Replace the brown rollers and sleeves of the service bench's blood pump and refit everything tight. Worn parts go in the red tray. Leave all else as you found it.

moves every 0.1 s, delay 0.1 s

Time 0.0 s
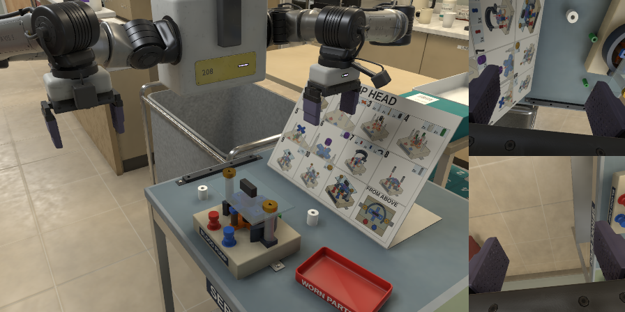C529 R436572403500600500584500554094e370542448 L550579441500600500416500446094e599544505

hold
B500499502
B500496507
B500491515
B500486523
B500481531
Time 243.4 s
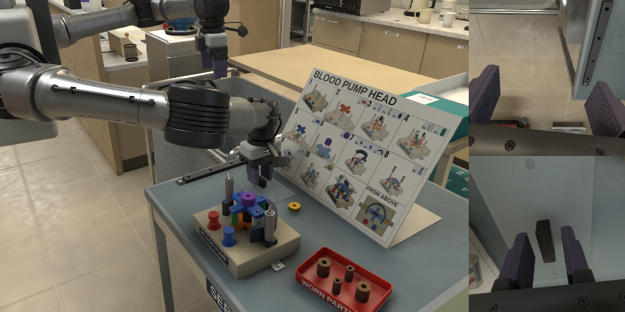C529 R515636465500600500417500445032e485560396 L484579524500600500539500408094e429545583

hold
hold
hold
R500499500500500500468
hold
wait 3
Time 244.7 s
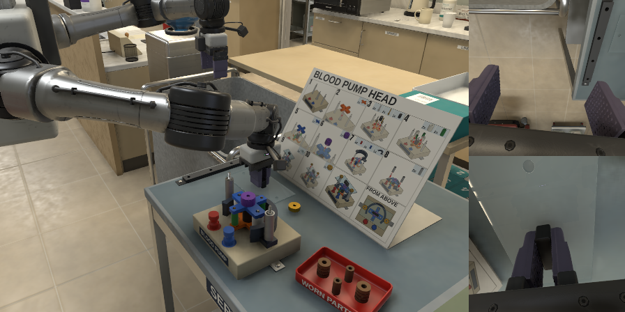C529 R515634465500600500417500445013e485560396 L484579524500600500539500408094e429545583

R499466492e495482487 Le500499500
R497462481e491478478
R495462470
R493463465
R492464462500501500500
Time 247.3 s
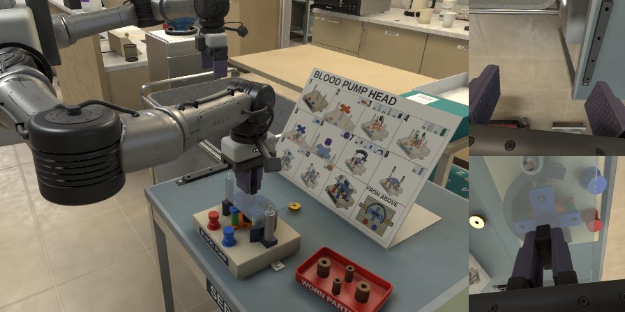C529 R507608414500600500416500446013e454553352 L484579524500600500539500408094e429544583

hold
hold
R499501500500500500517
hold
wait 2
R500500500
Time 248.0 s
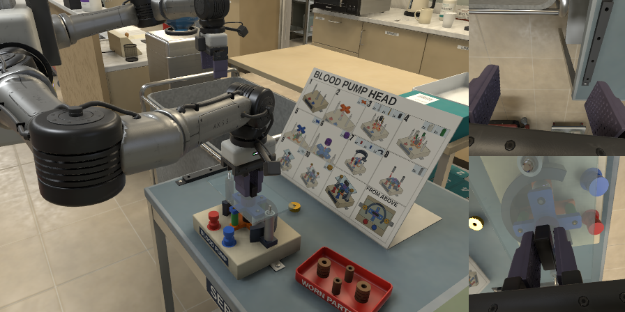C529 R506608414500600500416500446027e454553352 L484579524500600500539500408094e429544583

hold
R501492500
R500479500
R502474502500497500512
R507478505500492500500
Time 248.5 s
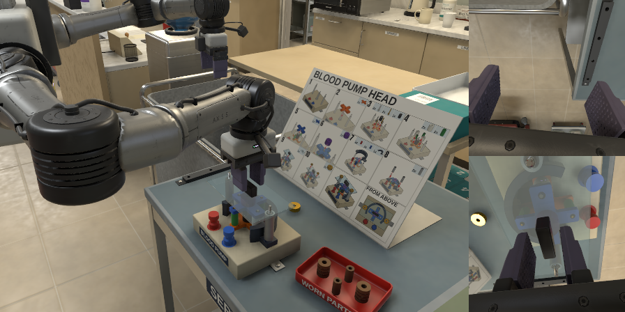C529 R507601414500600500417500445030e454552352 L484579524500600500539500408094e429544583

R513490510500487500500
R518502515500484500500e518492516
R521511519500482500500
R523513520500482500500
R523515519500483500500
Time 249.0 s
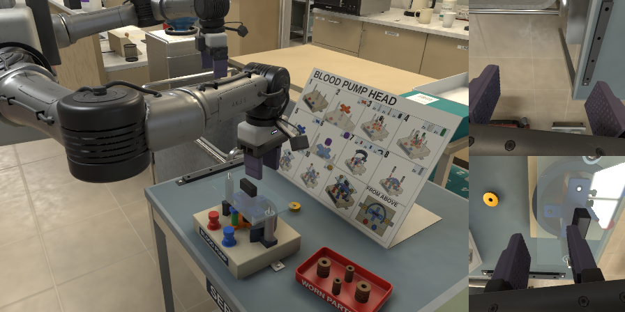C529 R517603424500600500438500421042e463549360 L484579524500600500539500408094e429544583

R523515519500483500500
R520517518500482500500
R518521516500482500500
R516525514500483499500
R515527512500483499500e513505518
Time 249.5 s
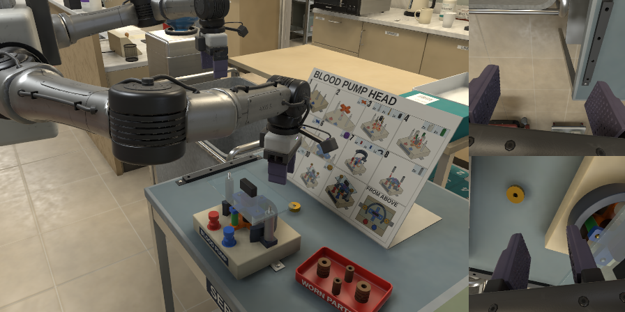C529 R527614432500600500466500406042e473551372 L484579524500600500539500408094e429544583

R514527512500482500500
R515527512500482500500
R513527512500484500500
R511525510500487499500
R508519507500492499500
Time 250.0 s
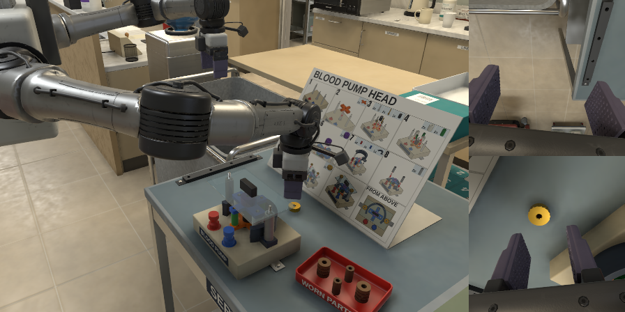C529 R534628438500600500494500400042e479556382 L484579524500600500539500408094e429544583

R504509503500496500500
R502502501
hold
hold
R500510500
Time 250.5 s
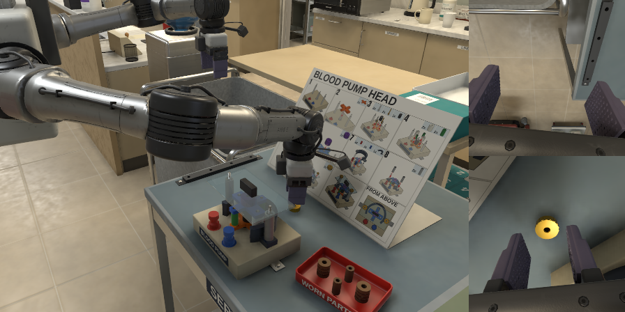C529 R535629439500600500496500400042e480558384 L484579524500600500539500408094e429544583

R501520499
R500522499
R500517500
R500509500
hold
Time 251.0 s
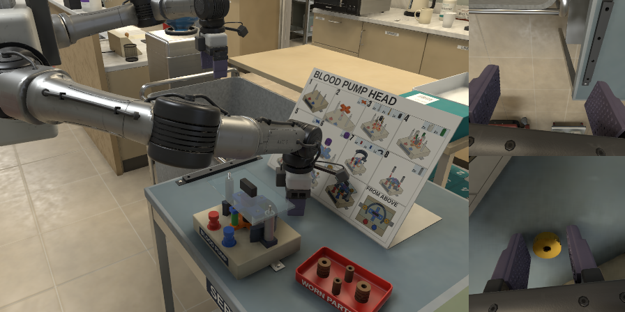C529 R535638438500600500496500400042e481562385 L484579524500600500539500408094e429544583

R500500500
R500500500
R500500500500500500460
R500500500500500500460
R500500500500500500460
hold
R500500500500500500464
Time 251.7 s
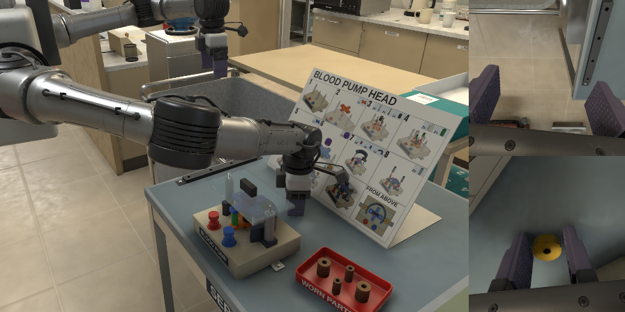C529 R535638439500600500496500400026e481562385 L484579524500600500539500408094e429544583

hold
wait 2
R500498500
R500486500500498500500e498491496
R498473500500495500500e496485492
R491465497500490500500e493482485
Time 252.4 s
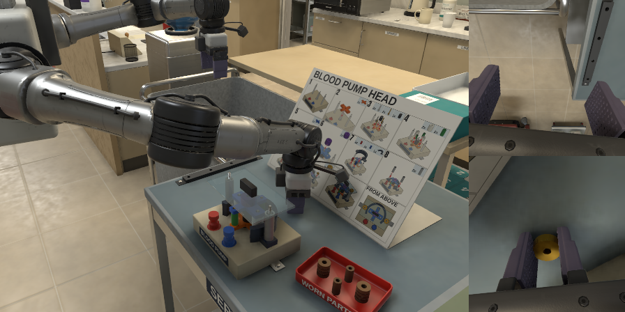C529 R535634439500600500498500400025e480559384 L484579524500600500539500408094e429545583

R483465495500485500500e490484481
R476466494500483500500e487485478
R473467495500483500500
R472468494500482501500
R471468494500482501500
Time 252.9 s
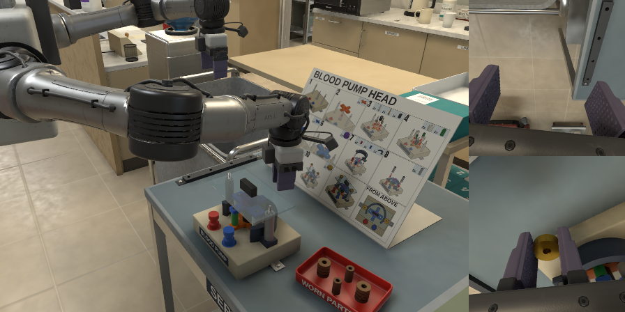C529 R524616436501600500526500403025e473551372 L484579524500600500539500408094e429544583

R469471493500482501500
R466475492500482500500
R463479492500482500500
R462483492500483501500
R465489493500485501500
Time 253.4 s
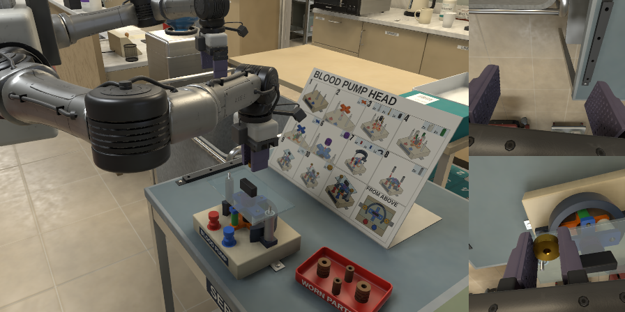C529 R504602431501600500558500419025e463549361 L484579524500600500539500408094e429544584

R472494494500487501500e485499485
R484497496500492501500
R494499499
hold
hold
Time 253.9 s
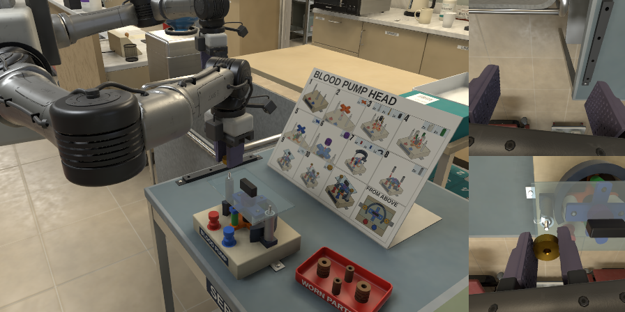C529 R497600430500600500568500426025e459549357 L485579524500600500539500408094e429544584

R501509500
R501517500
R500519500
R500515500500504500500
R500508500500522499500
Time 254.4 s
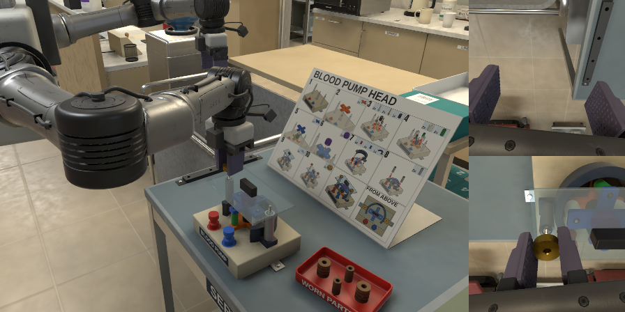C529 R497606430500600500567500426025e460551357 L484579524500600500539500408094e429544583

R500502500500542500500
R500501500500553500500e500500500
R500501500500555500500
R500501500500555500500
R500501500500555500500e499498499
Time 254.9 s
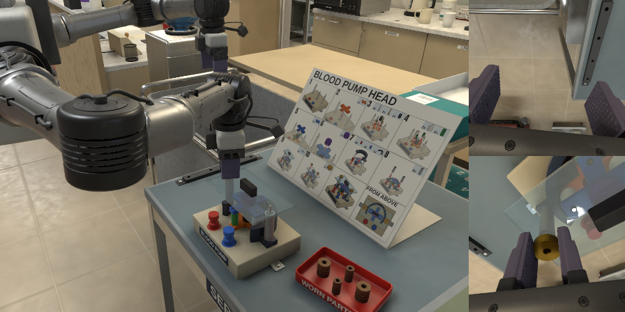C529 R497607429500600500494500400025e460552357 L485579524500600500539500408094e429544584

R500501500500555500500
R500501500500555500500
R500501500500555500500
R500501501500555500500
R500501501500556500500e500497500
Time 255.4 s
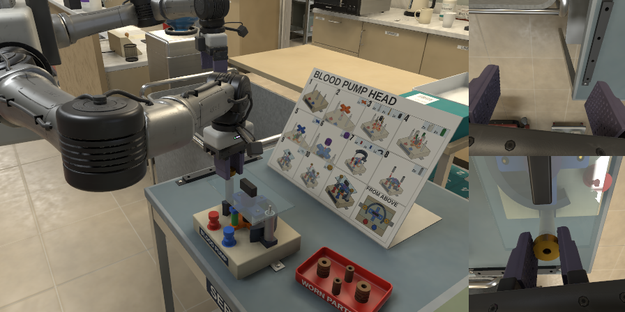C529 R497607429500600500408500461025e460552357 L484579524500600500539500408094e429544584

R500501501500555500500
R500501501500555500500
R500501501500555500500
R500501501500555500500
R500501501500555500500e500498500
